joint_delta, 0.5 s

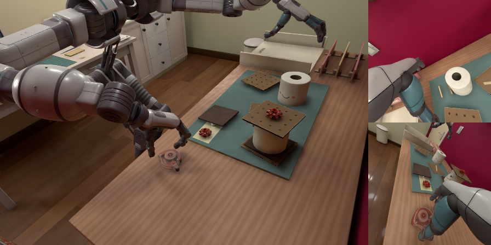R joints 108 91 -86 109 112 -51 -44, 596 -489 864, 1 -1 -100, 63 78 0, 80, tips 21 -1 154, 27 118 156, 6 82 142. L joints 108 35 -60 96 50 -90 50, 859 118 1022, 0 0 -100, -100 0 0, 119, tips 21 44 130, 30 -160 131, 6 -160 132. Torso joints 359. Base. Camera 951 -938 1396, -42 67 -61, 88 47 -9

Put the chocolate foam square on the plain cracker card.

R500500500500500500500504t500487498i494511498m502472451 Lt499501500i500501500m500500500 B500500500
